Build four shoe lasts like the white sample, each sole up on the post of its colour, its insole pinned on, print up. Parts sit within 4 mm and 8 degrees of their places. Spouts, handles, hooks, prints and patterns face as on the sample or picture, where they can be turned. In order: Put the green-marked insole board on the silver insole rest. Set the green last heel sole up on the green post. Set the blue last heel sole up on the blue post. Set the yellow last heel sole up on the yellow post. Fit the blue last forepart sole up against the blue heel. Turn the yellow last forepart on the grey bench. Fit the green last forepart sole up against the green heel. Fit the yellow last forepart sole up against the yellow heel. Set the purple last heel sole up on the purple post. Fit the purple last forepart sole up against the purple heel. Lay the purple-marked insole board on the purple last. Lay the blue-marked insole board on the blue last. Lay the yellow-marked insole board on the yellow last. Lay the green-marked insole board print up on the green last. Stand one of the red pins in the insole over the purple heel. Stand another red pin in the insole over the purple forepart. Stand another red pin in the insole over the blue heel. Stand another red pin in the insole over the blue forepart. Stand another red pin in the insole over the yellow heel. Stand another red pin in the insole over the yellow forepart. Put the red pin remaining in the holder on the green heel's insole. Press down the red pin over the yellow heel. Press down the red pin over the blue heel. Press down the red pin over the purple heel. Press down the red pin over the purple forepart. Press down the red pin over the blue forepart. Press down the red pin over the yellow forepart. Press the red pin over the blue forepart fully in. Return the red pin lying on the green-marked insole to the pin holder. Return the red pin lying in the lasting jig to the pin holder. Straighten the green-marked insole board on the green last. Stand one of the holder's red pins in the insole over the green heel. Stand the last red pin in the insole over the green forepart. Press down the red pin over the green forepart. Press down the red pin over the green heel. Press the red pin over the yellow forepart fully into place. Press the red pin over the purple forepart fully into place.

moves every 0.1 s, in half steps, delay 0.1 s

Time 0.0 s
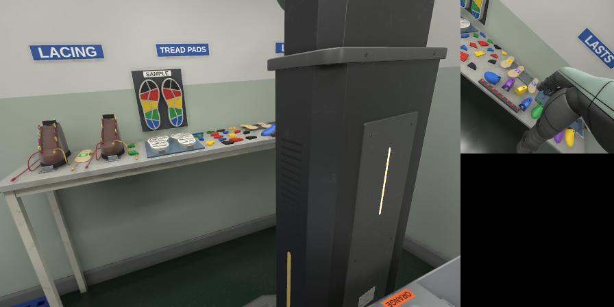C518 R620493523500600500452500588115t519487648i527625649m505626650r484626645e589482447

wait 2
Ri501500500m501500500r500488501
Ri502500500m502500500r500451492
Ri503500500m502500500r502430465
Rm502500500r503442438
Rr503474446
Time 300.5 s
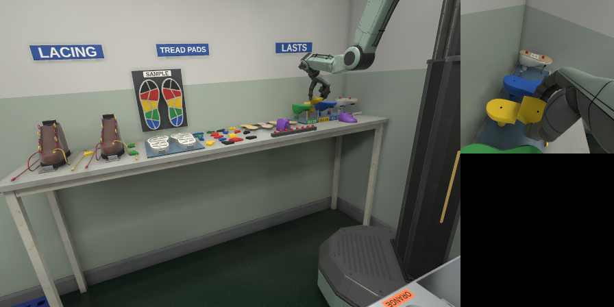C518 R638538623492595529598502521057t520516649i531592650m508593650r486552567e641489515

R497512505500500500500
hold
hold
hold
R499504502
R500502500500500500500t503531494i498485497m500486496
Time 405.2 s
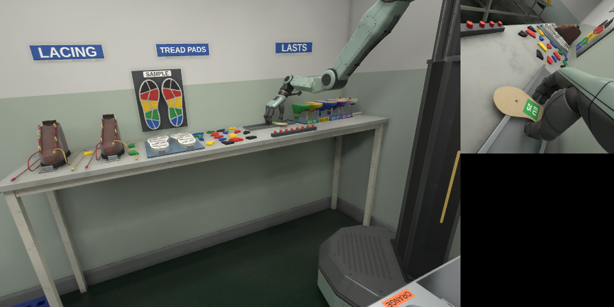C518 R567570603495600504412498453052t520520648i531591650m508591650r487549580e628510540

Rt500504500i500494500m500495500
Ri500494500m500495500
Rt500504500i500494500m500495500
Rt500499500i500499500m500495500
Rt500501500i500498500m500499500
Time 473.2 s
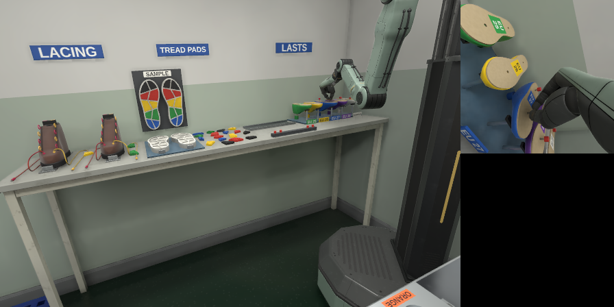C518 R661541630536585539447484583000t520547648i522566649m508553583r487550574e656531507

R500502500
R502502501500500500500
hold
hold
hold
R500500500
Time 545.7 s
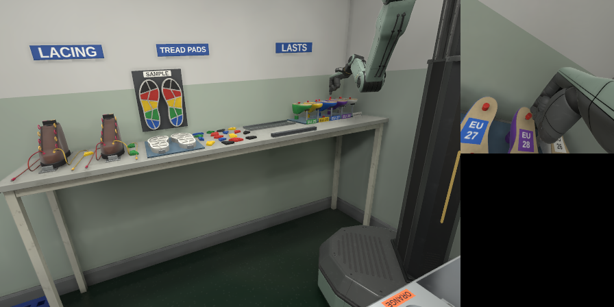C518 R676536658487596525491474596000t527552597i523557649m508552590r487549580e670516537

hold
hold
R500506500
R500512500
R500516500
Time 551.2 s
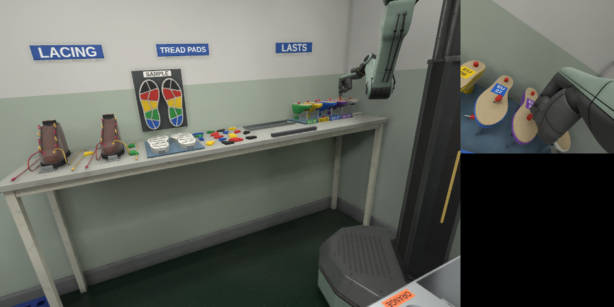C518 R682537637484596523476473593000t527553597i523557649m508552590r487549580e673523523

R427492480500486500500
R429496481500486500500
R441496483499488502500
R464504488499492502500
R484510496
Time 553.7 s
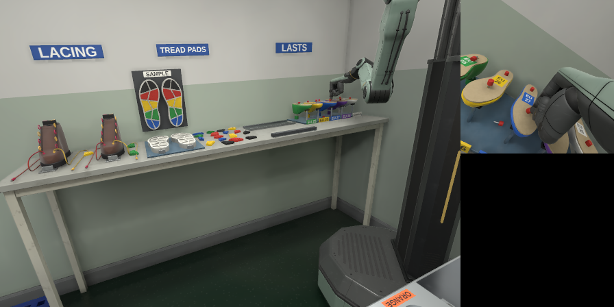C518 R665541631480595524465471589000t527552597i523556648m508552590r487549580e667527517

hold
Ri499506502
hold
Ri499504501
R489546499i499505502
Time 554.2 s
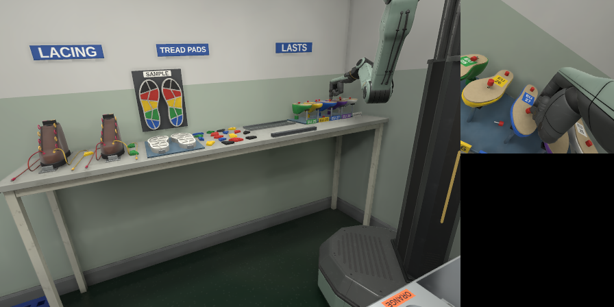C518 R665541631480595524465471589000t527553596i523556649m508552590r487549580e667527517

R489532499i499504501
R489510499
R491482500i499506502
R483466498498498499500
R467468490500494500500i499503501
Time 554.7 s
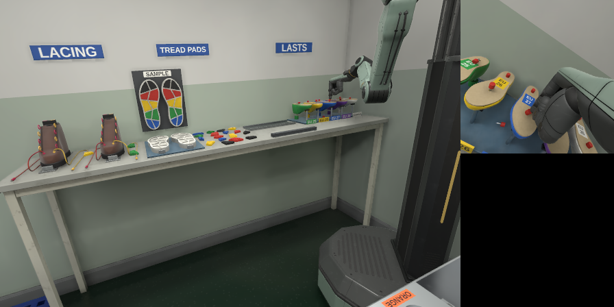C518 R664540631481596521465474590000t527552597i523558649m508552590r487549580e667527518

R441480478500490500500i500498499
R416488470500486500500i501496499
R409492471500486500500
R421496474500488500500
R444500482499490502500
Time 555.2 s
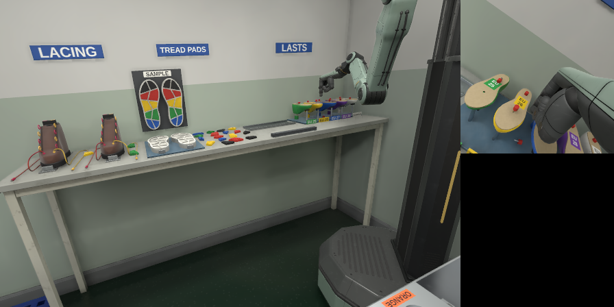C518 R644534624479596519456474586000t527553596i523558649m508552590r487549580e662528516

R472508490499494502500
R488512496
hold
hold
hold
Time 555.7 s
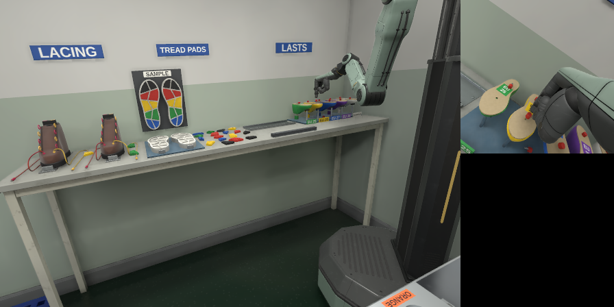C518 R638535622478596518453474584000t527553596i523558649m508552590r487549580e659529514

R501506498
R501514498
R501518498
R500518500
R500522500
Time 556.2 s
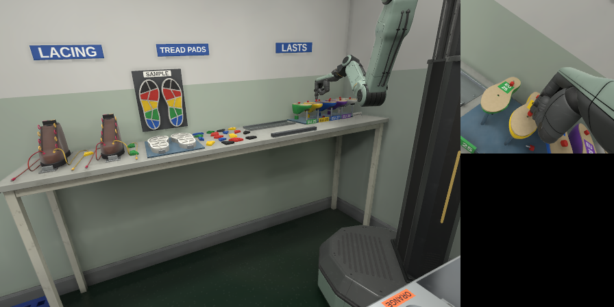C518 R639538622478596518453474584000t527553596i523558649m508552590r487549580e659529513

R501530498
R501540498
R500546500
R498546499
R499550497i499500500
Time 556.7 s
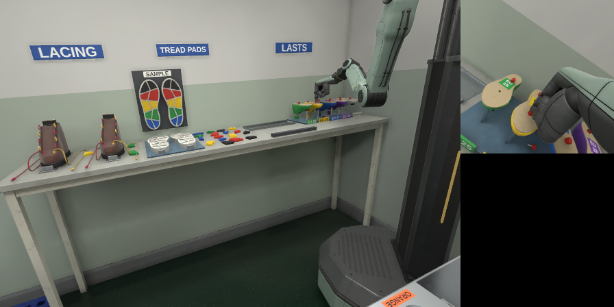C518 R639542623477595519453472584000t527553596i524557649m508552590r487549580e659530511

R499552497
hold
hold
R499538497
R499522497
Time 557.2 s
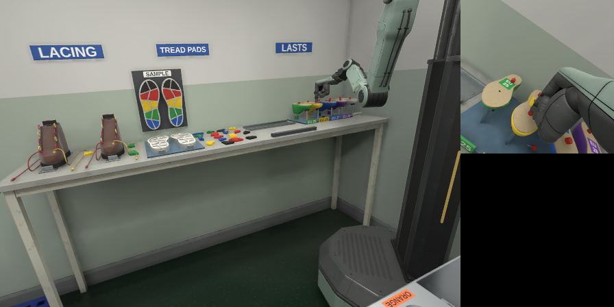C518 R639542622477595520453471583000t527553596i523558649m508552590r487549580e659530510

R498496499
R502470501
R519466507498502499500
R541478512500506500500i500499500
R568490522500512500500
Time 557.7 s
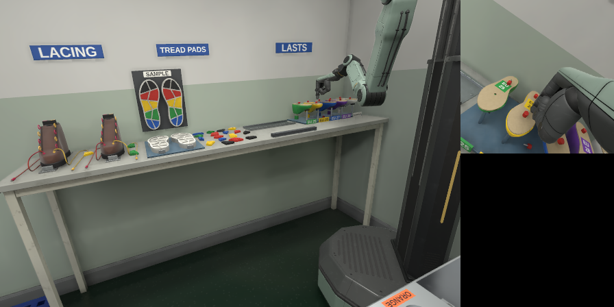C518 R642537623478596518454474585000t527553596i523558649m508552590r487549580e660529514

R586498529500514500500
R584500530500514500500
R568502525501512498500
R543506513501508498500
R520510506
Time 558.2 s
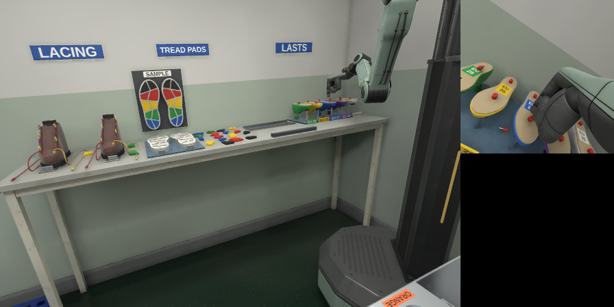C518 R662537630480596520464474589000t527553596i523557649m508552590r487549580e666526518

R505510503
hold
hold
hold
R499506497
R497512496
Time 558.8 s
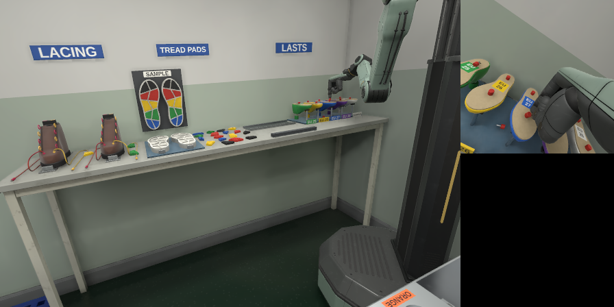C518 R663538631481596520465474590000t527553596i523557649m508552590r487549580e667526519

R498514499
R500516500
R500522500
R499530497
R499542497
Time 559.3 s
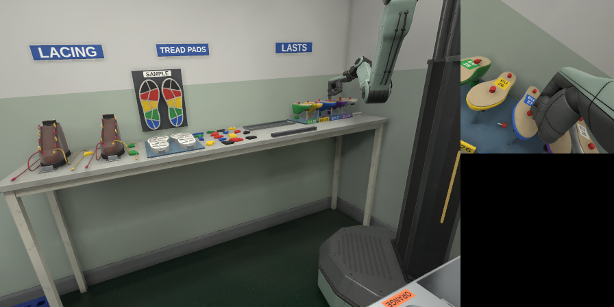C518 R663541631481596521465473589000t527553596i523556649m508552590r487549580e666527517

R499550497
R499556497i500500501
R499558497
R500562496
R500564496
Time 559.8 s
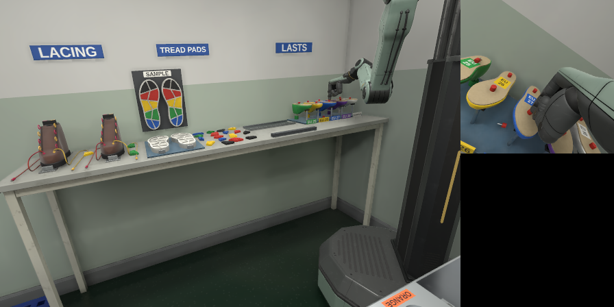C518 R663542631480595524465470589000t527553596i523557649m508552590r487549580e666527516

R499566497i499500500
hold
hold
hold
hold
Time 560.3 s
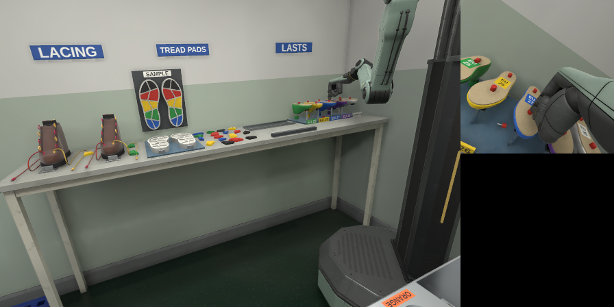C518 R663542630480595524465470589000t527553596i523558649m508552590r487549580e666527516

R499552497i500499500
R499536497
R500508500
R500478500
R494462495496506498500
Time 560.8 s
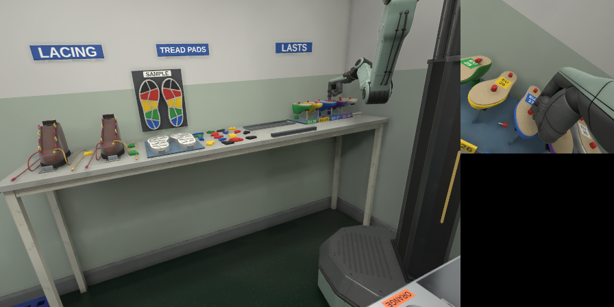C518 R663541630480596522465472589000t527553596i523560650m508552590r487549580e666528516

R485458490496514500500
R473468483491524500500
R459476479488534498500
R450478474483544498500
R443476470480550499500
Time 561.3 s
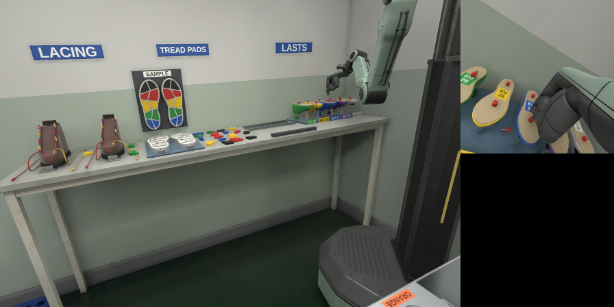C518 R658533627484597518481479596000t527553596i523557649m508552590r487549580e662528516

R442474468480552499500
R446476469483550498500
R454478476485544499500
R460482481485536499500
R473488486489524499500
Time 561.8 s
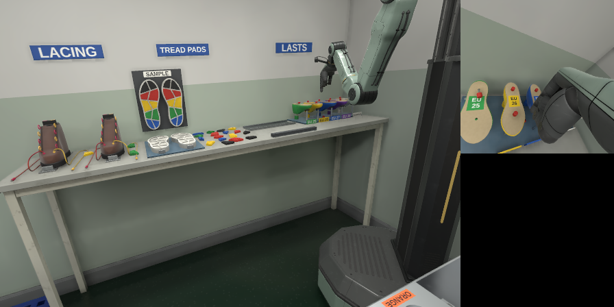C518 R643526618491599508527495596000t527553596i523557649m508552590r487549580e651527518

R484492492494514499500
hold
R498500499
hold
hold
Rt500501502i500504501
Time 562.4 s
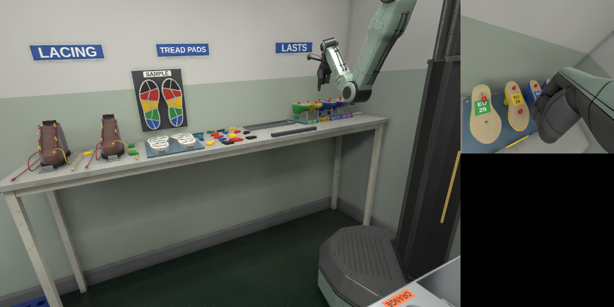C518 R639524616492600504539500592000t527553596i523557649m508552590r487549580e647525522

Rt499499518i498520505
Rt496480544i496544505
Rt493447548i497550501
Rt494441530i499545495
Rt497456508i500528495
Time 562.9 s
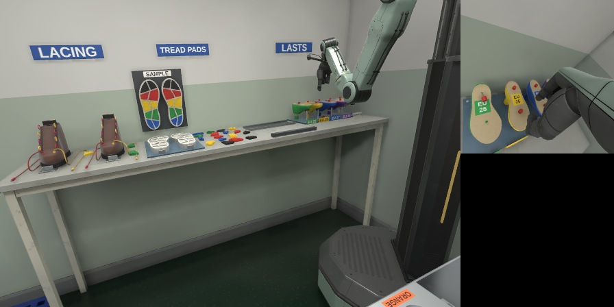C518 R639524616492600504539500592040t522519647i520605653m508552590r487549580e647525522

Rt499480498
Rt499492499
hold
Rt500504501i500499501
R495502502500504500500t500509501i500495501
R486506506502508501500t500512501i500492501
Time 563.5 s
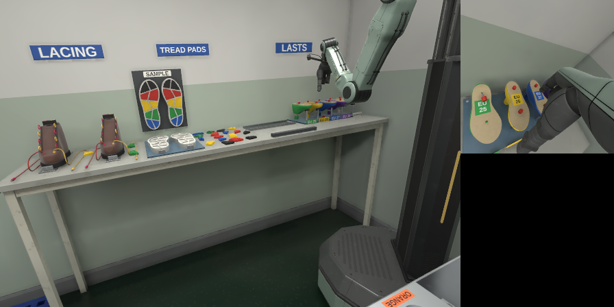C518 R639524616492600504539500592081t519488648i520624649m508552590r487549580e647525522

R469514511504518502500t500511500i500491501
R456522515504528505500t500510500i500490500
R439528522506536505500t500510500i500490500
R424534528509544505500t500509497i500490500
R422536529509546505500t500510490i499490495
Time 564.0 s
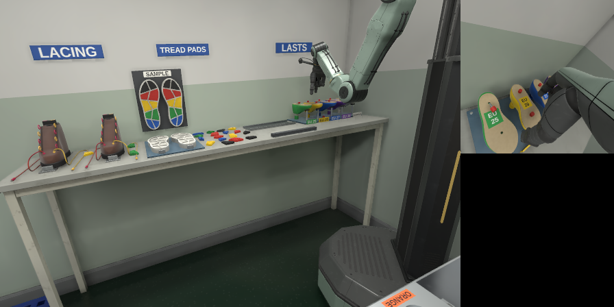C518 R631528619490599508554499584057t520505649i520610650m508552590r487549580e641525522

R428532526509542505500t501511484i500490489
R445528519507532504500t501508486i501490484
R464526513504522505500t502506489i503491486
R483528507503512504500t501506495i502491492
R494528503t501509497i502491497
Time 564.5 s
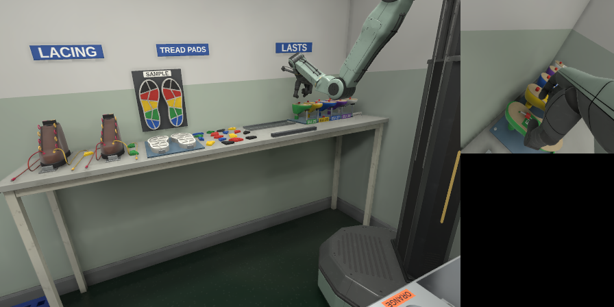C518 R613537626492598518581496559032t521521633i521592636m508552590r487549580e630520526

R500520500t501510499i501494499
Ri501495500
Rt500504500i500496500
Rt500499500
Rt500499500i500498500
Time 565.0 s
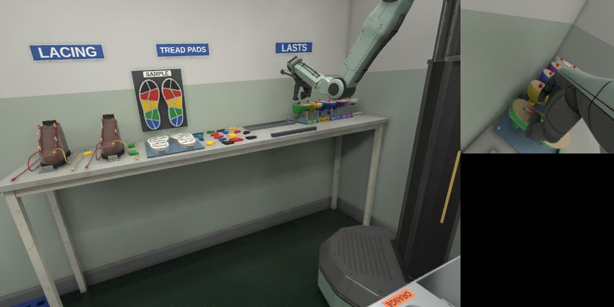C518 R612542627491598519583497556015t523533629i523581631m508552590r487549580e630521525

Rt500498500
Rt500501499i501497499m500500498r500500498
Rt500502500i500499500m500501500r500500499
Ri500498499
Ri500501500m500500501r500500501
Ri500501500
hold
R498502499t500502500i500498500
R500510500500502500500i500499500
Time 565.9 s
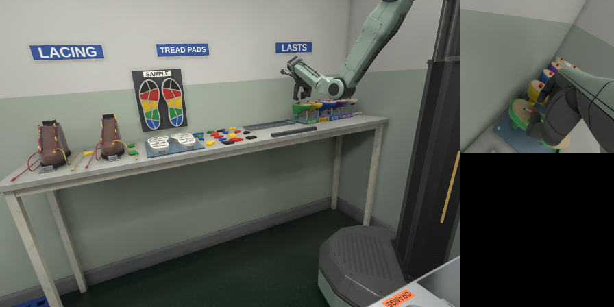C518 R612542627491598519583497556012t522534629i524578630m508552589r487549580e630521525

R500516500t500501500
R500520500
R500520500t500501499i500498499m500500498r500500498
R501518498m500500496r500500496
R501514498500502500500t500501500i500499500m500500501r500500501
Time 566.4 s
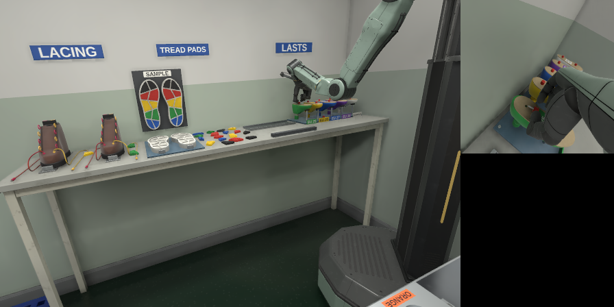C518 R612545627491598519583497555010t523536629i524577630m508552589r487549580e630521524

R500510500i500499500m500500501r500500501
Rt500499501i500501501m500500503r500500502
R500502500t499500500i500499500m500500501
Ri500500501r500500501
hold
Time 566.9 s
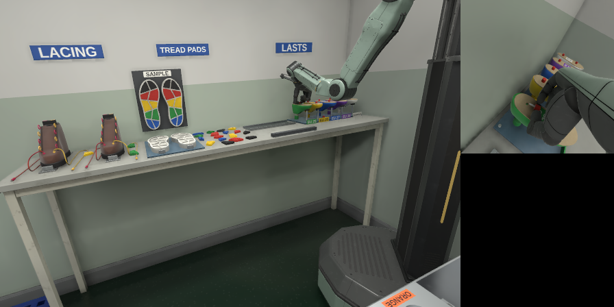C518 R612548627491598519584497554008t523537628i524576630m508552589r487549579e631522524

Rt500500501
Ri500499500
Rt500503501i500495500
Rt500504501i501494500
Rt500503500i501494499
Rt500502500i501494499
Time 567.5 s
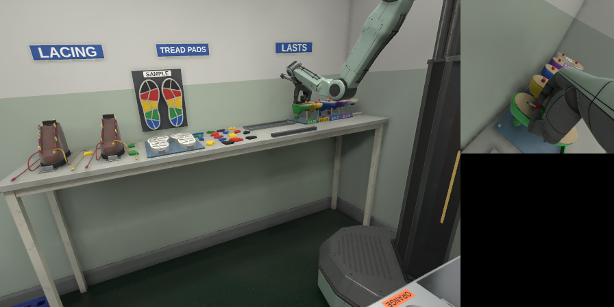C518 R612548627491598519584497554002t523541629i524571631m508552589r487549580e631522524

Rt499502500i500495500
Rt500499500i500499500
Rt500501499i500498498m500500497r500500497
Rm500500496r500500496
Rt500504499i500496499
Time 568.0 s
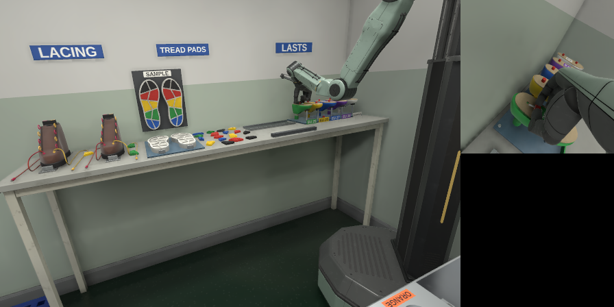C518 R612548627491598519584497554000t522541628i525568630m508552588r487549578e631522524

Rm500500496r500500497
Rm500500496r500500497
Rm500500496r500500497
Ri501497498m500500496r500500497
R500500500r500501497
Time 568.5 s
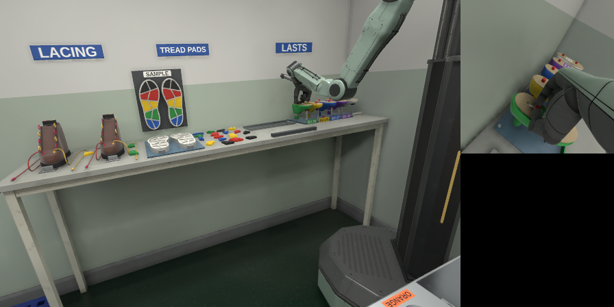C518 R612548627491598519584497554000t522542628i525567631m508552581r487549573e631522524

R500498500m500501497
R500496500t501502499i500498499r500501498
R500494500m500500501r500501500
R500494500m500500503r500500501
Ri500499499r500500502
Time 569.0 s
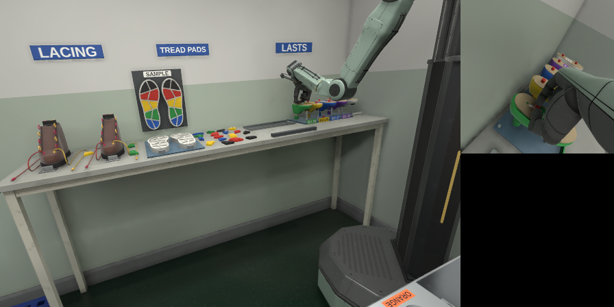C518 R612547627491598519584497554000t523541628i525567630m508553579r487550570e631522524

Rm500500502
hold
hold
R500494500
R500486500
R499478497501498498500
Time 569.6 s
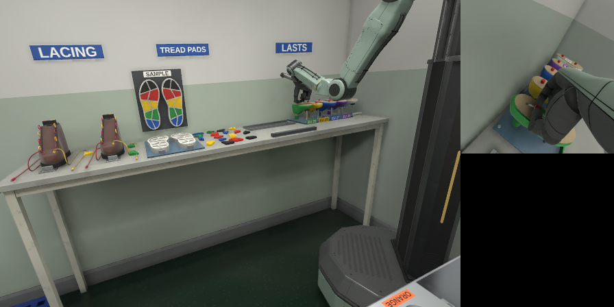C518 R612546627491598519584497554000t523541628i525568630m508553581r487550572e630521524

R498476495500496496500
R496480482497492489500
R493486469495488479500
R488492453494482468500
R486496441494476461500
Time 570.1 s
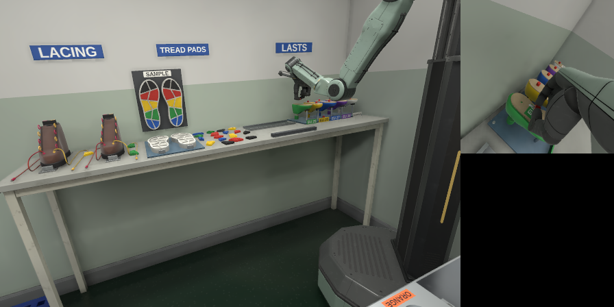C518 R611541622502599517578488561000t523541628i525568630m508553581r487550572e629522523

R485502434492472455500
R485510429490470454500i500497499
R485516429490470454500t500503499
R485520429491470452500m500500499r500500499
R485522429491470452500t500504499i500496499m500501498
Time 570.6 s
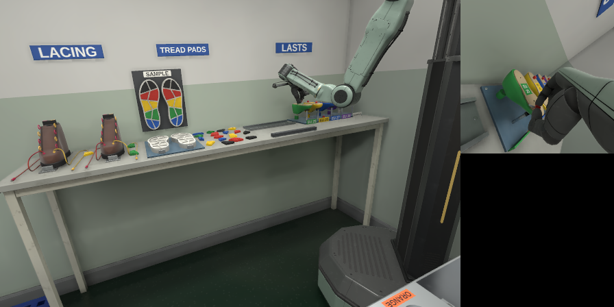C518 R609543603539591515548466581000t522542628i525567630m508553581r487550572e628527508

R486524427492472455500i501496499m500501497r500501498
R486524427492472455500
R486526427490470454500
R489526426490470454500
R489526426490472454500
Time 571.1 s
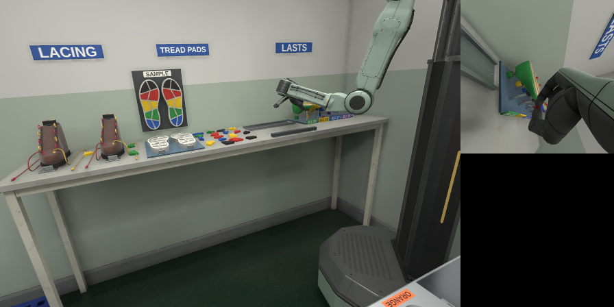C518 R606548583570567524506461592000t522542628i525567631m508554578r487551570e635533492

R489526426490472454500
R492526426490470454500
R493528427490470454500
R493528427492472455500
R492526433493476458500
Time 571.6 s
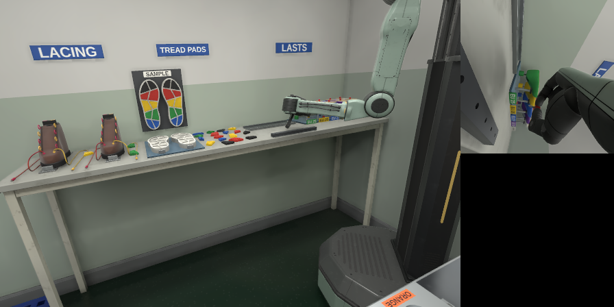C518 R604554563583535543464475590000t522542628i525567631m508554578r487551570e647535480

R495524441492478464500
R497526458493484474500
R500528475497492485500
R499528488497498494500t501503499r500500499
R499528497498500499500t501502499i500498498r500499500
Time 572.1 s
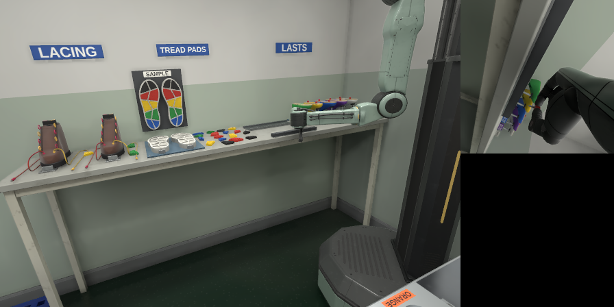C518 R603559552582516555446491584000t522542628i525567631m508554578r487551570e656536477

R499520502m500499502r500499501
Ri500498499m500499503r500499502
Rr500500502
Rr500500502
hold
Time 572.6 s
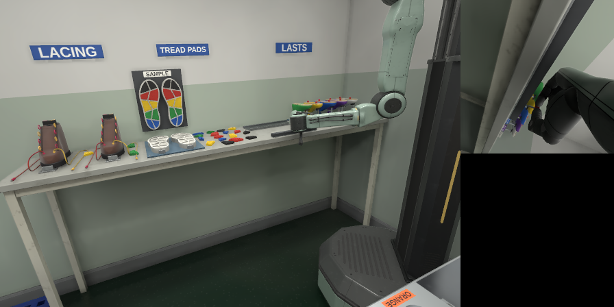C518 R603563552582516555446491584000t523542628i525567631m508553581r487550572e655536477

R498504499
R496508498
R498510499
R500512500
R500512500
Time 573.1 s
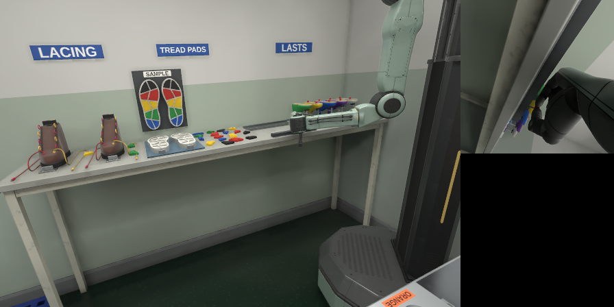C518 R602565552582516555446491584000t523542628i525567631m508553581r487550573e654536478

R500510500
R500508500
hold
hold
R500494500
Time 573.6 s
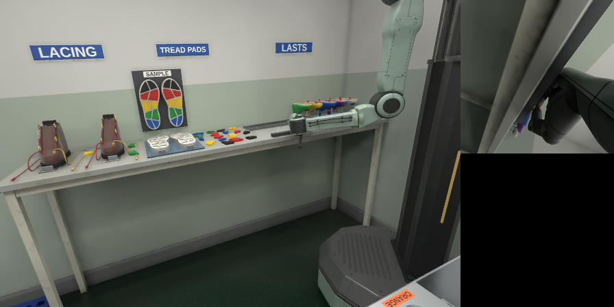C518 R602567552582516555446491584000t523542628i524567631m508553581r487550573e654536478

R500490500
R500488500
R500488500496500503500
R500490500493500510500
R501494498489500517500
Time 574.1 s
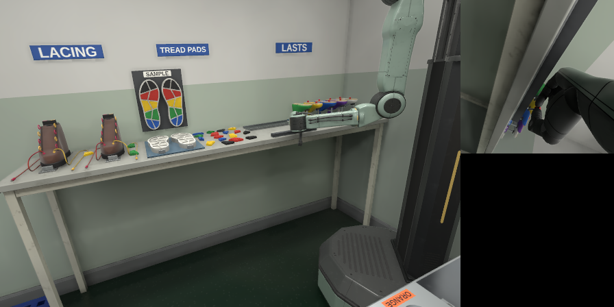C518 R602565552582517555446492584000t523542628i524567631m508553581r487550573e655536477

R501498498487500520500
R500498500486500522500
R500498500483500523500
R502498501483500523500
R502496501485500524500
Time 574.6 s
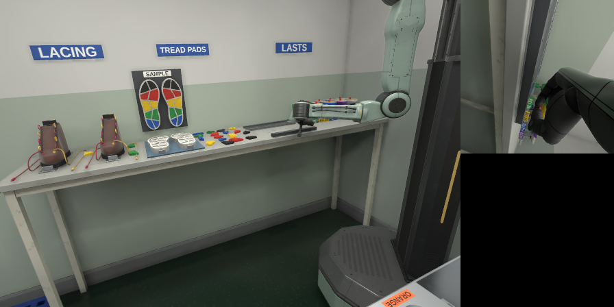C518 R602565551576542550448493585000t523542628i524567631m508553581r487550573e659536476

R502496501485500524500
R502498501484500521500
R502498501484500521500
R502498501486500522500
R502500501486500522500
